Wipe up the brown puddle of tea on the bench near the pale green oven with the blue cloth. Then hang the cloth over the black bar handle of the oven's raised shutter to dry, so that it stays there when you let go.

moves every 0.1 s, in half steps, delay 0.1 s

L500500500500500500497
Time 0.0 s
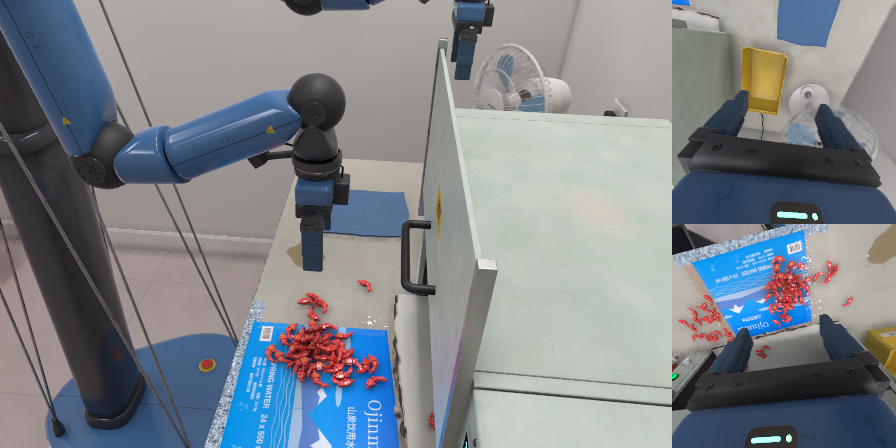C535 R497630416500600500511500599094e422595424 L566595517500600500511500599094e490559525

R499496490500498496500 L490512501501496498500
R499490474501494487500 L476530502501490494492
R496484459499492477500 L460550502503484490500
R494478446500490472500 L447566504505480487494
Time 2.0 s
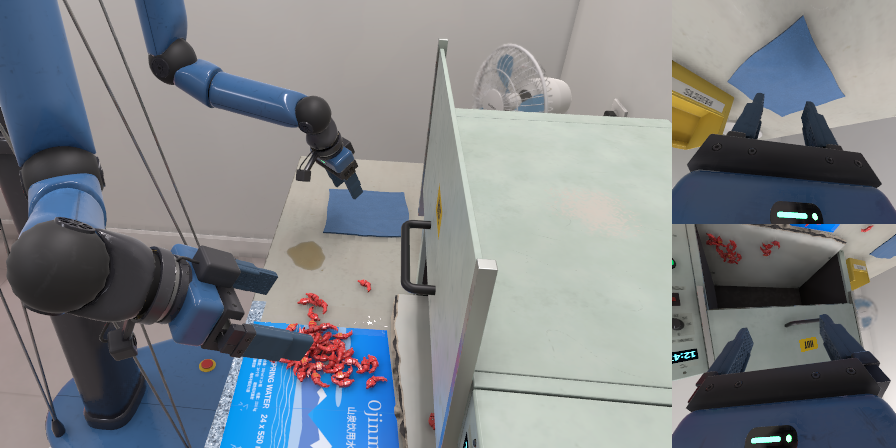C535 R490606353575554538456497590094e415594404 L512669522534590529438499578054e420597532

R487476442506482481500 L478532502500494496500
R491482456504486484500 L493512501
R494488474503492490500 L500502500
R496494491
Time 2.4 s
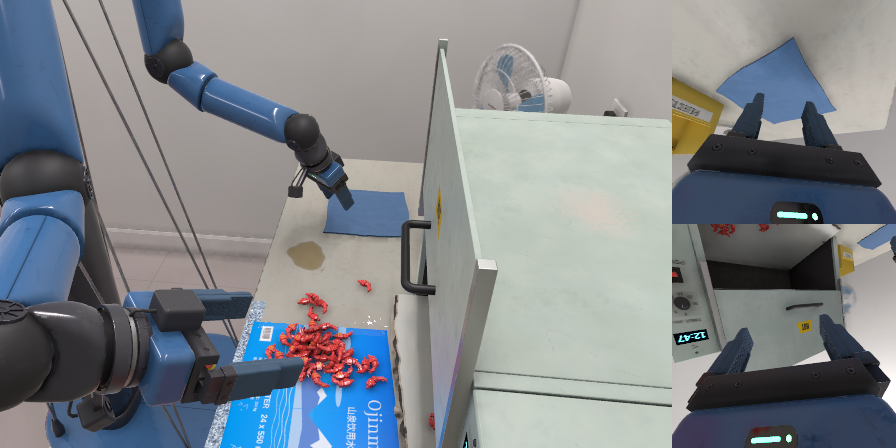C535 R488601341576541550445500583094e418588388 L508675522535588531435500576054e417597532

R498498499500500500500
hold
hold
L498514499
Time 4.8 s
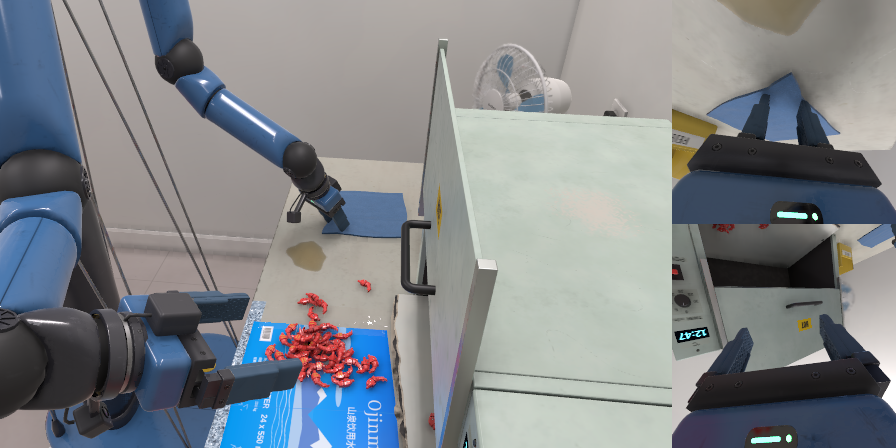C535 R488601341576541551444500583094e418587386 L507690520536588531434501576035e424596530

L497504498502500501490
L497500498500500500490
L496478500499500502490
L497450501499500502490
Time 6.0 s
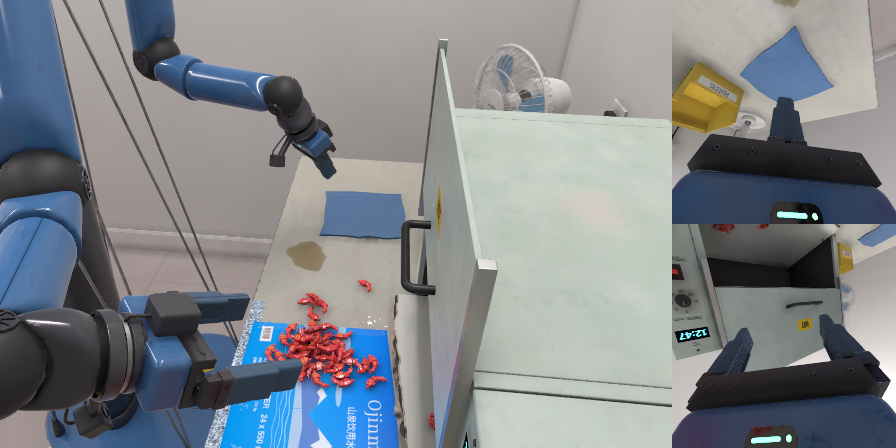C535 R488601341576541551444500583094e418587386 L501650512539588528441500581000e410596536

L468416452503516499500
L468420454503514499500
L473436462501512498500
L482452471500508500500
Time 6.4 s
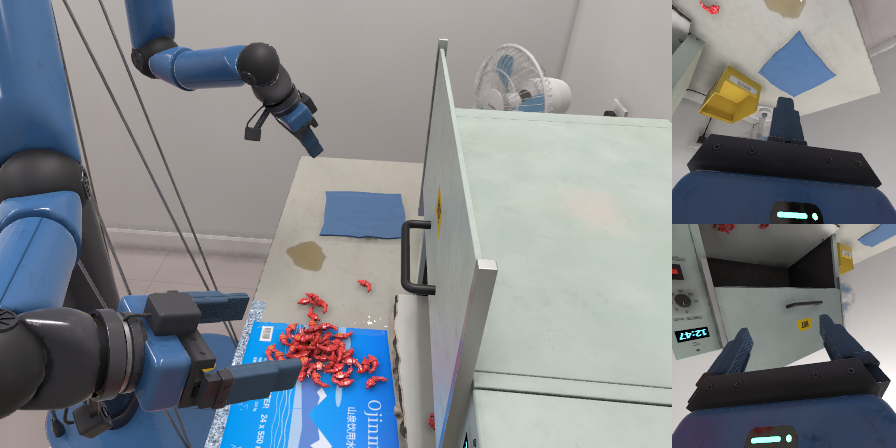C535 R488601341576541551444500583094e418587386 L494633502543587524451500587000e409596539

L490474485500504500500
L499492495
hold
hold
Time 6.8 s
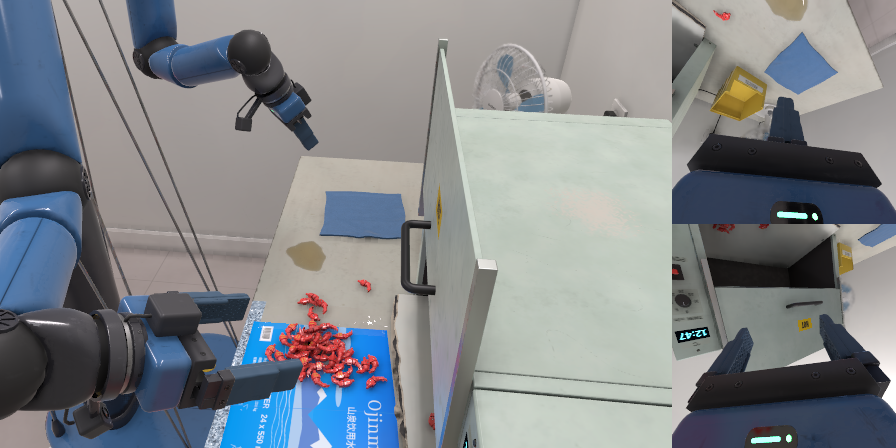C535 R488601341576541551444500583094e418587386 L493628499544587523453500588000e410596539

L506522510500496500510
L513546521499492502521
L520566530499488502500
L524580534499486502534
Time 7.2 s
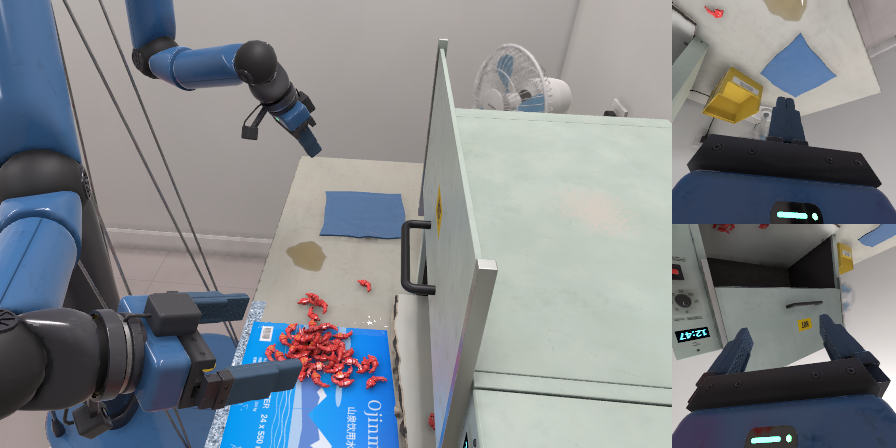C535 R488601341576541551444500583094e418587386 L495635502543587525449500586007e410596539

L525586537499486502500
L525588537499486502520
L523588536497486501500
L524588534497486501507
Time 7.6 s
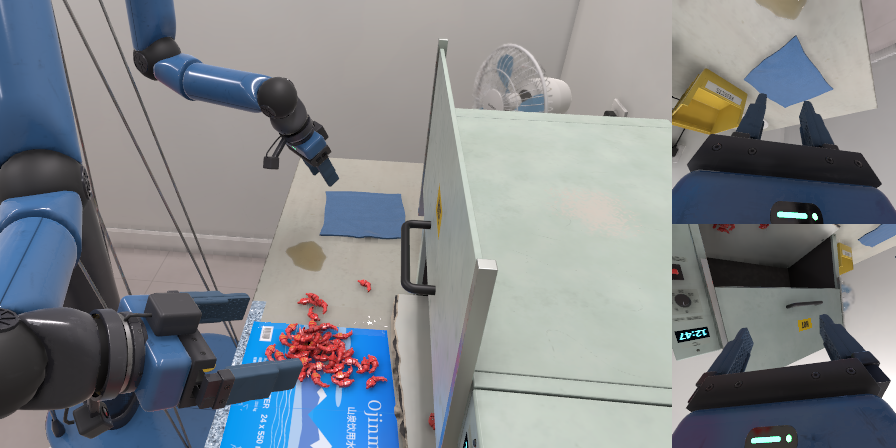C535 R488601341576541551444500583094e418587386 L500655510538588529440500580049e410596537

L522584531500488500500
L517580526500492500500
L516578521
L512576516
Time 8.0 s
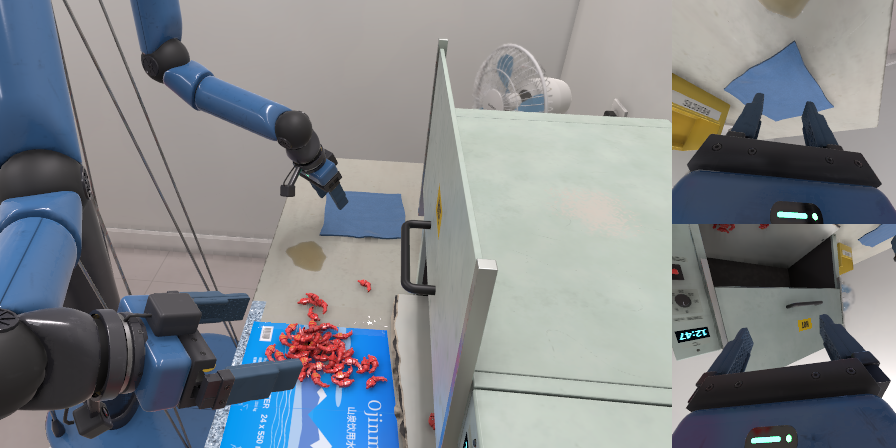C535 R488601341576541551444500583094e418587386 L505673517535588531434500575055e415597533

L508564509
L504552505
L501542503
L501534503
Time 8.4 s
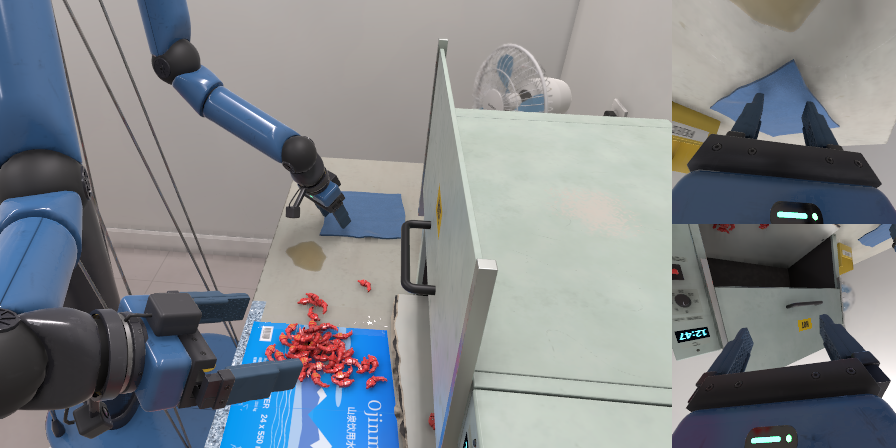C535 R488601341576541551444500583094e418587386 L506687519535588531434500575055e422597530

L500518500
L500504500
hold
hold
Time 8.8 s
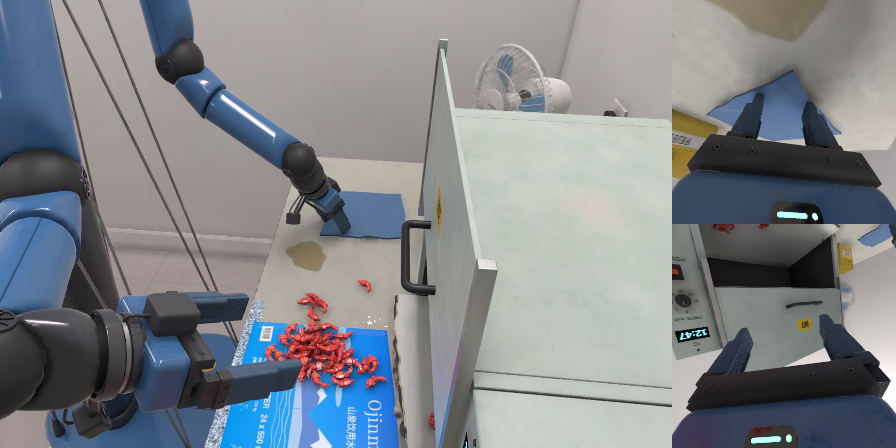C535 R487601341576541551444500583094e418587386 L507690519536588531434500575055e424596529

L497504501499500502490
L498504499499500502490
L497504498500500500490
L496504500500500500490
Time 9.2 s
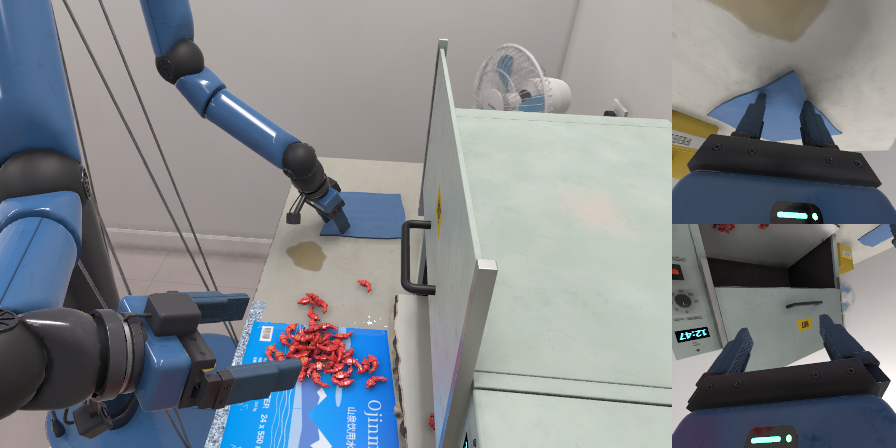C535 R488601341576541551444500583094e418587386 L507690519536588531434500575045e424596529

L496504500502500501490
L494504499501500503490
L494504499499500502490
L496504500499500502490
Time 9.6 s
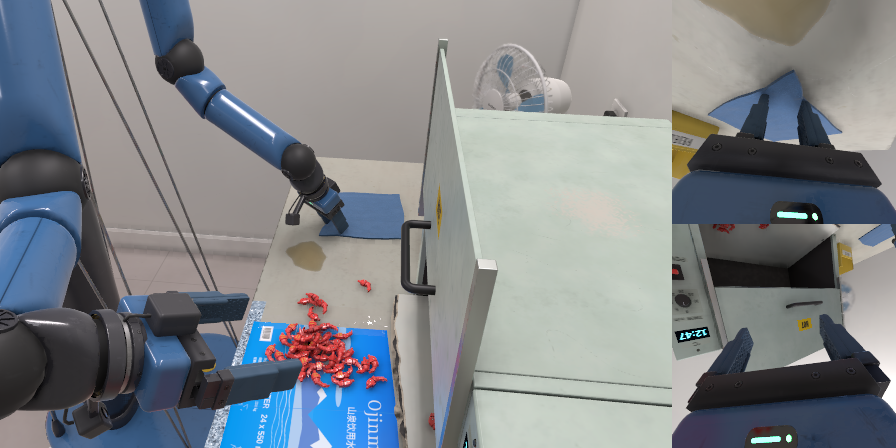C535 R488601341576541551444500583094e418587386 L506690518536588531434500575036e424596529

L497504501500500500490
L497504501500500500490
L497504501501500503490
L497504501501500503490
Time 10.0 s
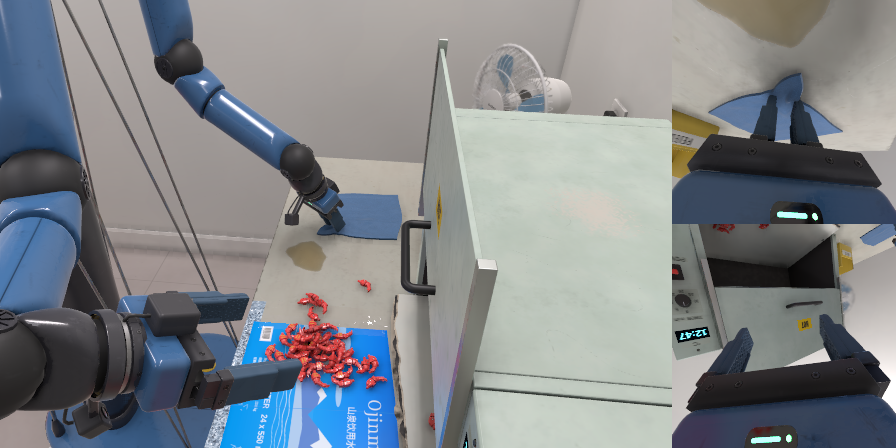C535 R487601341576541551444500583094e418587386 L506690518536588531434500575017e423596529

L499504502500500500492
L498504503500500500493
hold
hold
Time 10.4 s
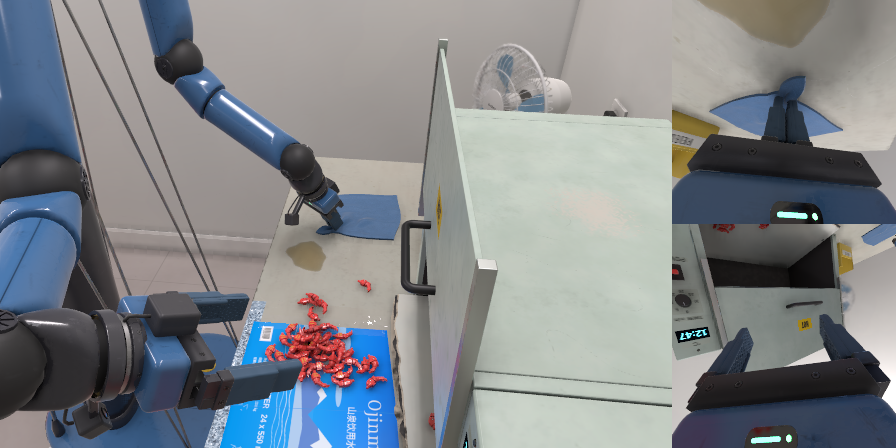C535 R488601341576541551444500583094e418587386 L506690518536588531434500575007e423596529

hold
hold
hold
hold
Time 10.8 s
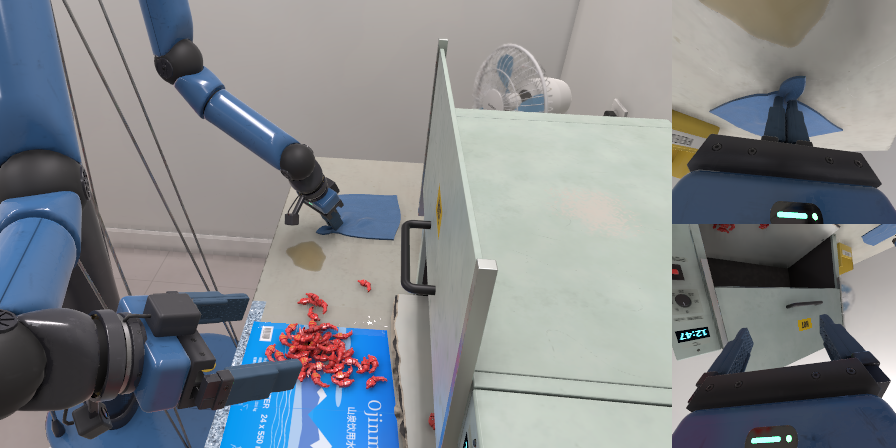C535 R488601341576541551444500583094e418587386 L506690518536588531434501575007e423596529

hold
hold
hold
hold
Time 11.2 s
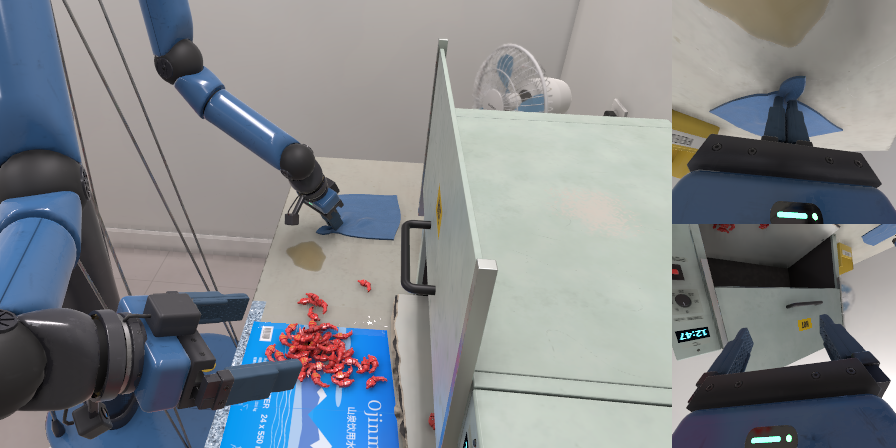C535 R488601341576541551444500583094e418587386 L506690518536588531434501575007e423596529

hold
hold
hold
hold
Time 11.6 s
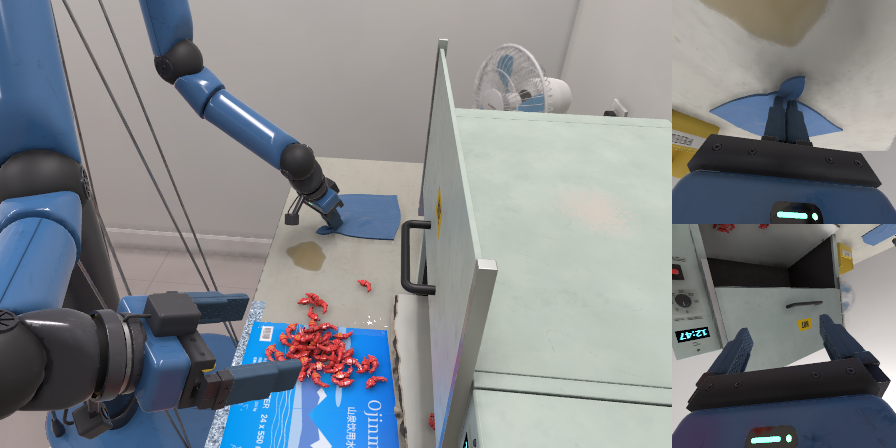C535 R488601341576541551444500583094e418587386 L506690518536588531434501575007e423596529

hold
hold
hold
hold
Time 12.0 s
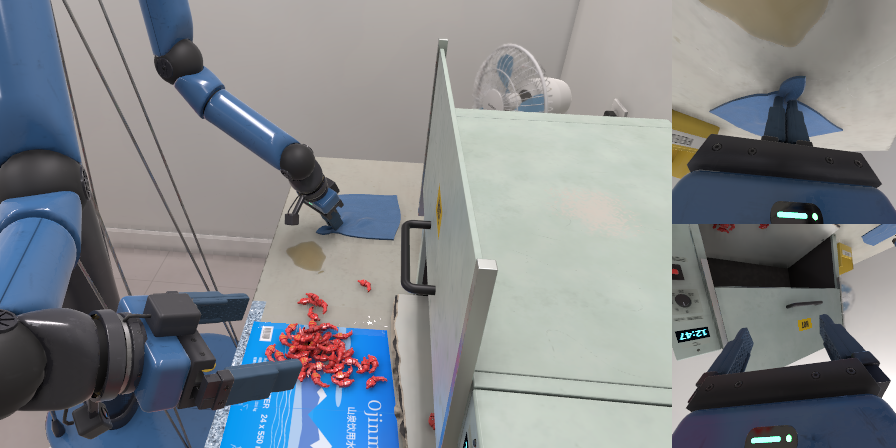C535 R488601341576541551444500583094e418587386 L506690518536588531434501575007e423596529

hold
hold
hold
hold
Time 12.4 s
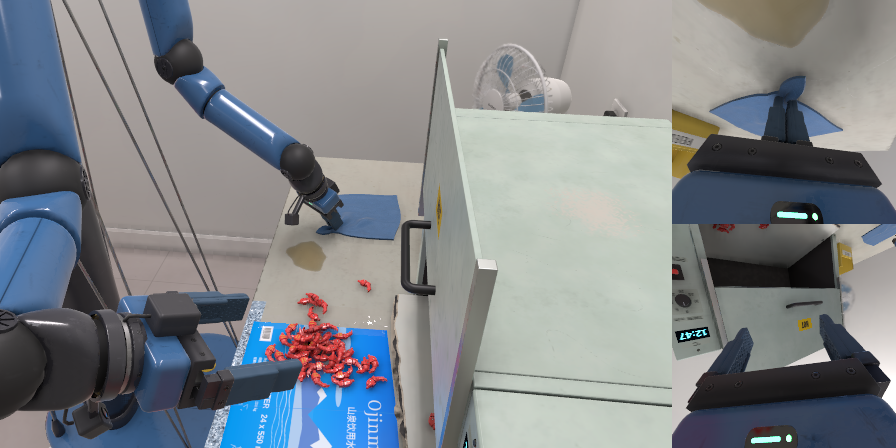C535 R488601341576541551444500583094e418587386 L506690518536588531434501575007e423596529

hold
hold
hold
hold
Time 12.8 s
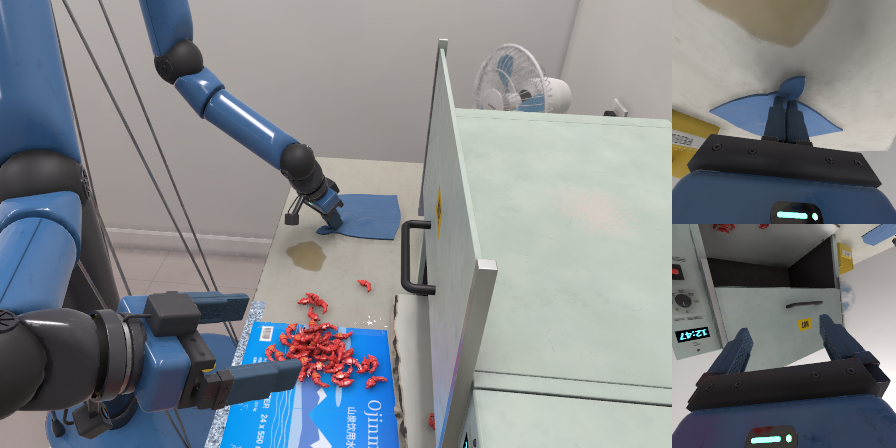C535 R488601341576541551444500583094e418587386 L506690518536588531434501575007e423596529

hold
hold
hold
hold
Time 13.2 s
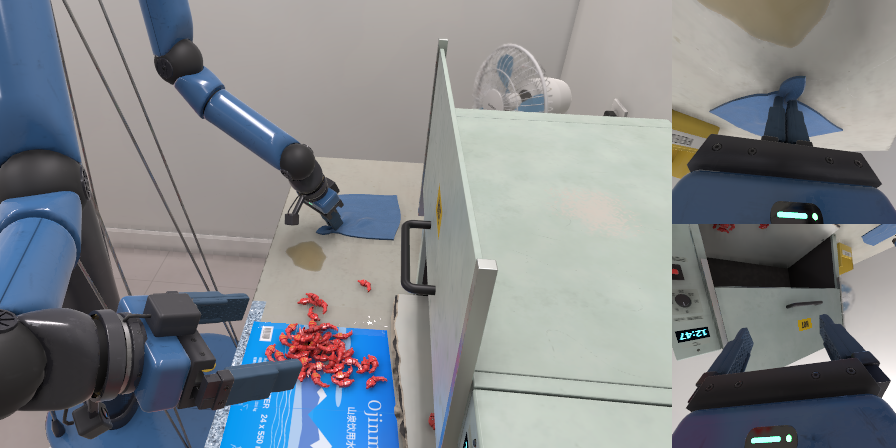C535 R488601341576541551444500583094e418587386 L506690518536588531434501575007e423596529

hold
hold
hold
hold
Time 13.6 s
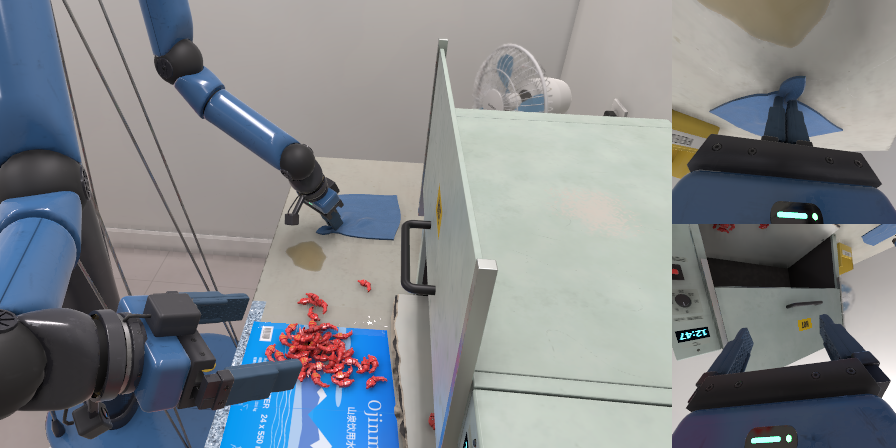C535 R488601341576541551444500583094e418587386 L506690518536588531434501575007e423596529

hold
hold
hold
hold
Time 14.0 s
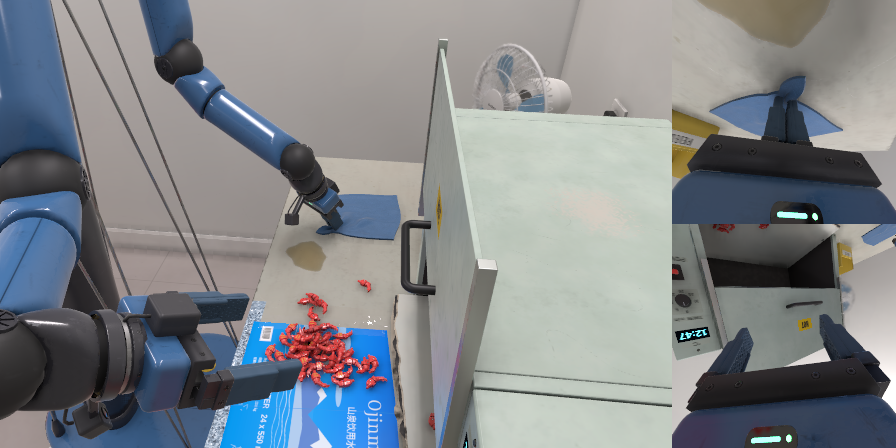C535 R488601341576541551444500583094e418587386 L506690518536588531434501575007e423596529

hold
hold
hold
hold
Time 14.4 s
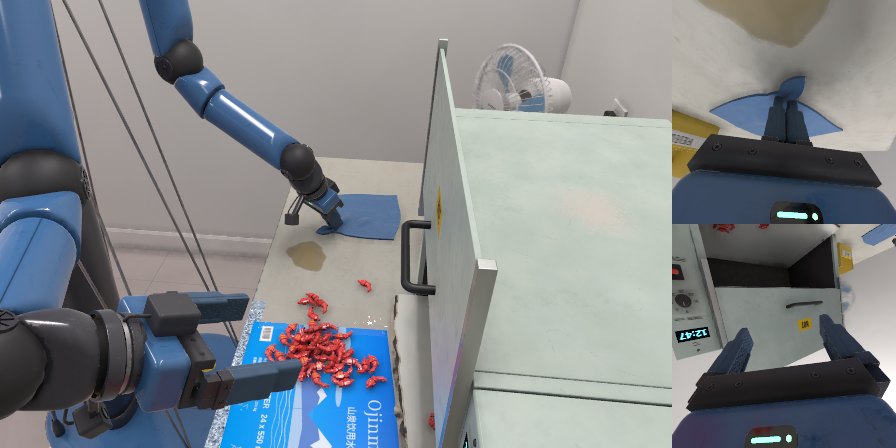C535 R488601341576541551444500583094e418587386 L506690518536588531434501575007e423596529

hold
hold
hold
hold
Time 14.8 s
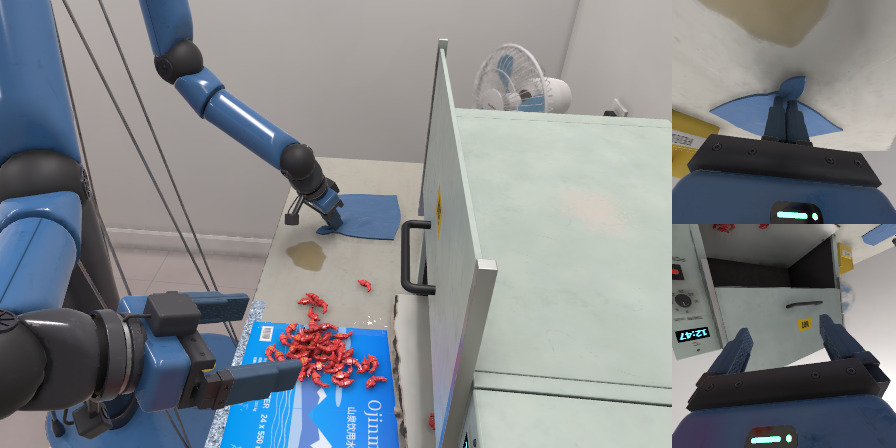C535 R488601341576541551444500583094e418587386 L506690518536588531434501575007e423596529

hold
hold
hold
L496488502
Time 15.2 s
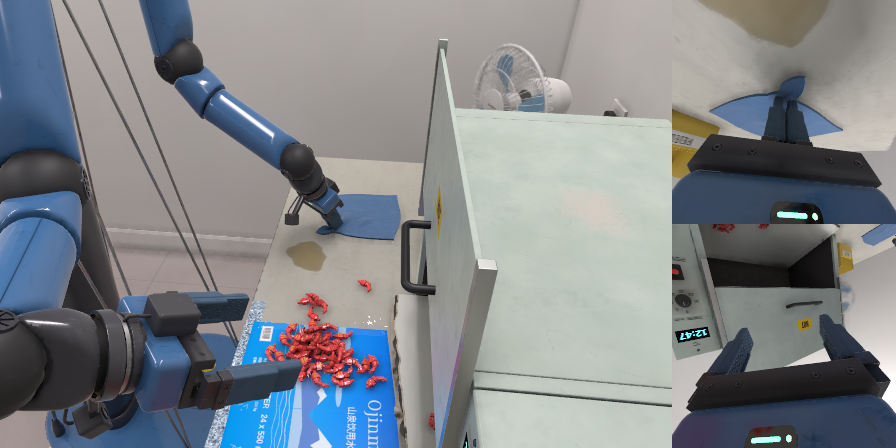C535 R488601341576541551444500583094e418587386 L506690518536588531434501575007e423596529

L496468502
L500456500
L500448500
L499430497
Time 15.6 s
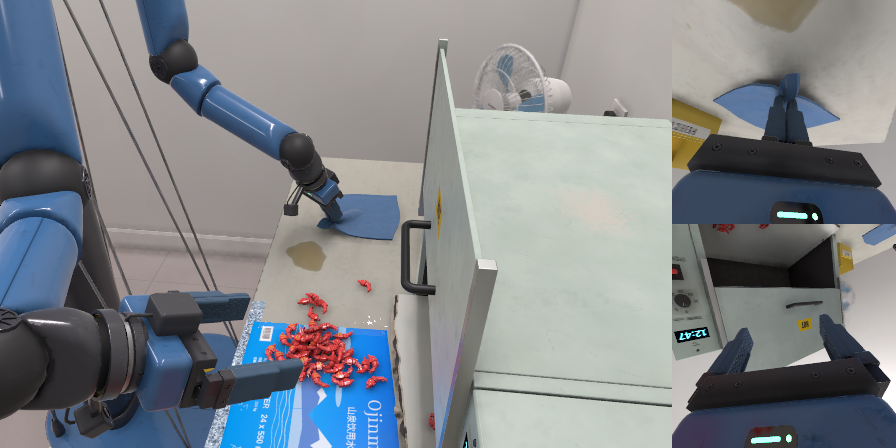C535 R488601341576541551444500583094e418587386 L506683518535588531434500575006e420597531

L495414493
L490408485500502500500
L486408480500506500500
L482410471503510499500
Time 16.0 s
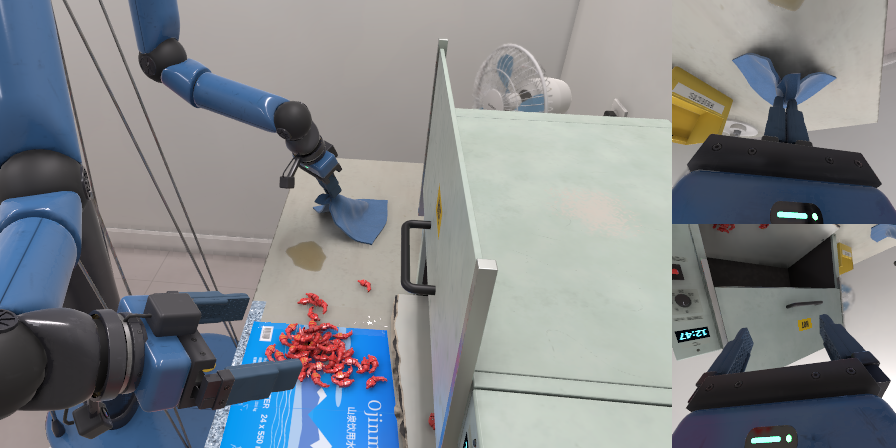C535 R488601341576541551444500583094e418587386 L504664516536588530435501576006e414597534

L477412464503514499500
L473416459501516498500
L471418454501516498500
L469420453503514499500
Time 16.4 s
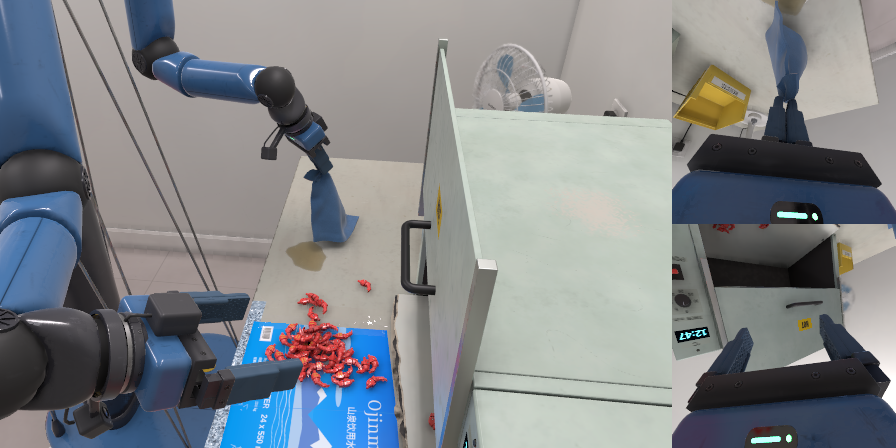C535 R488601341576541551444500583094e418587386 L499645508540587527444501583006e410596537

L472424456503514499500
L477440464501512498490
L484456472501508498500
L492476486
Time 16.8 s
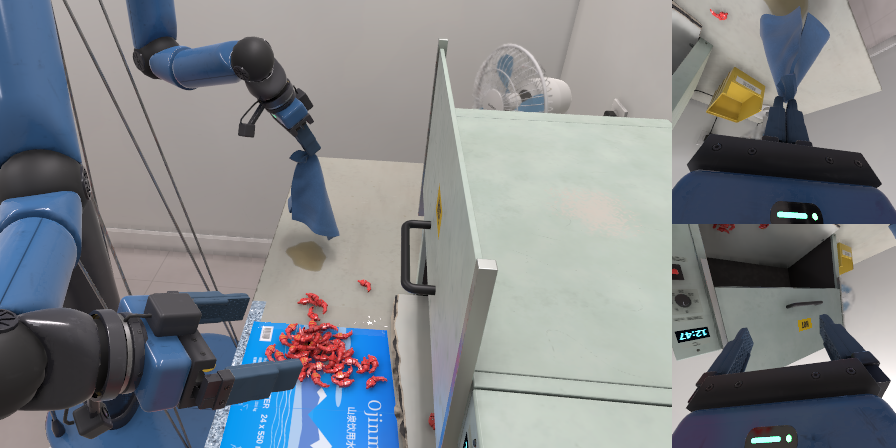C535 R488601341576541551444500583094e418587386 L493630499544587524452500588006e410596538

hold
hold
hold
hold
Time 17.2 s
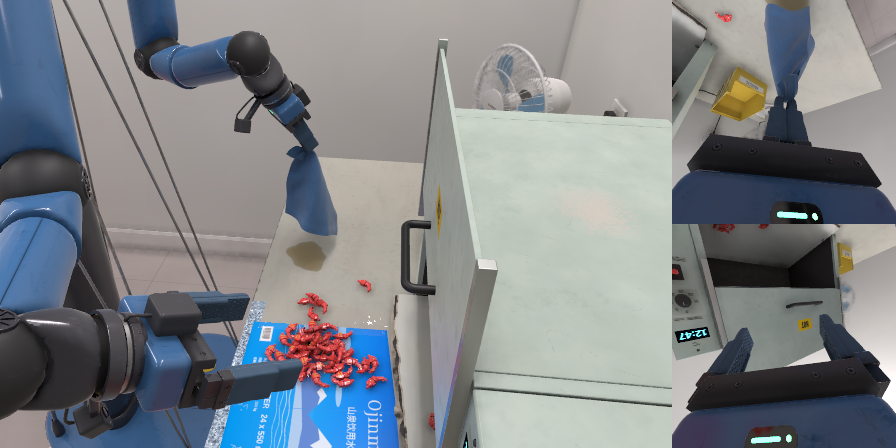C535 R488601341576541551444500583094e418587386 L492628498544587524453500588005e411596538

L500500500500502500500
hold
hold
hold
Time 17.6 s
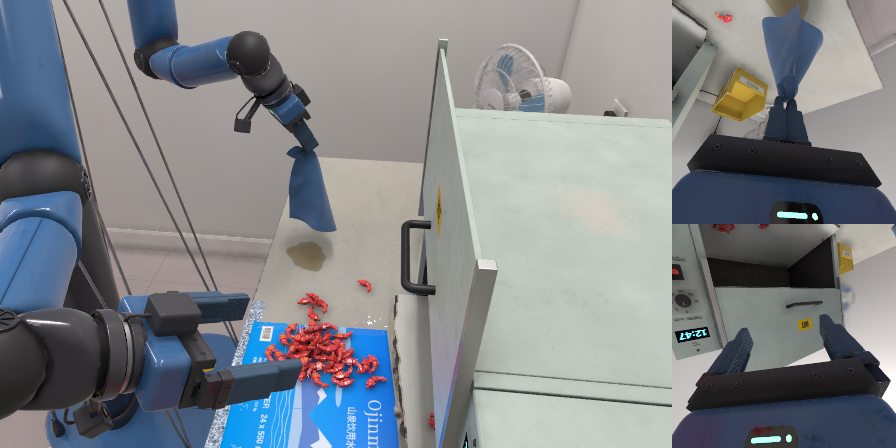C535 R488601341576541551444500583094e418587386 L492628498544587524453500588005e411596538

hold
hold
hold
hold
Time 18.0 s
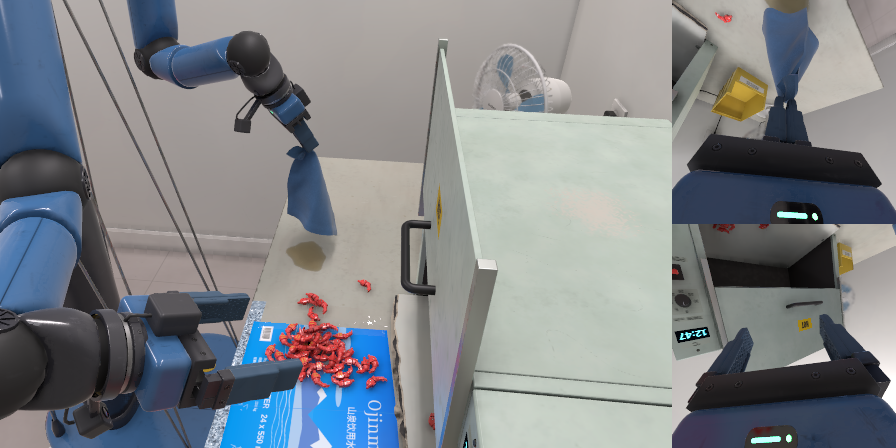C535 R488601341576541551444500583094e418587386 L492628498544587524453500588005e411596538

hold
hold
hold
L497526494498500503500
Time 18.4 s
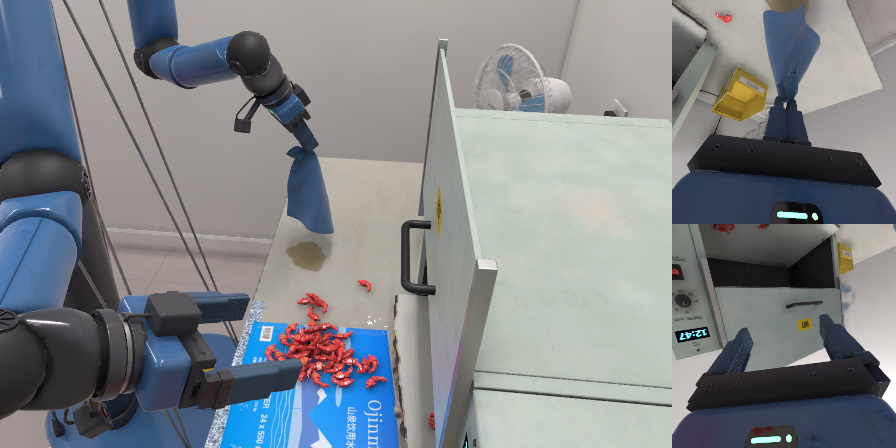C535 R488601341576541551444500583094e418587386 L492628498544587524453500588005e411596538

L492556486497500505500
L489578480496500507500
L485594478495500509500
L482600478496502507500
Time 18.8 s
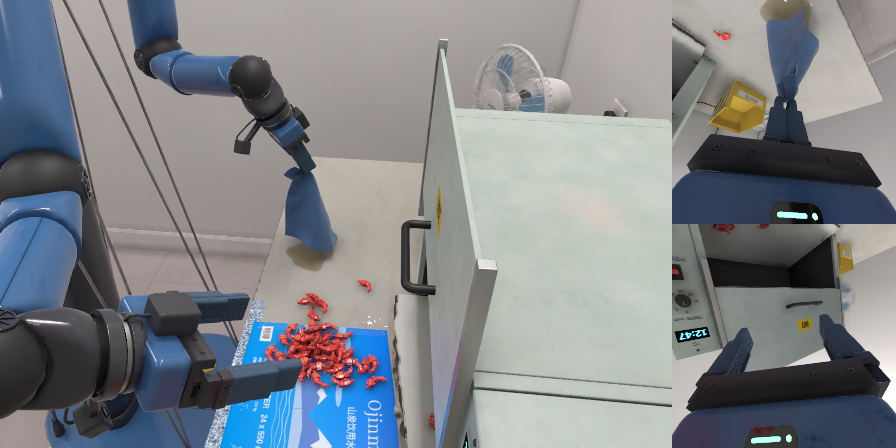C535 R488601341576541551444500583094e418587386 L491642494540589522453500588005e411596538

L483598481497502505500
L483594486
L484592488496500502500
L489586491
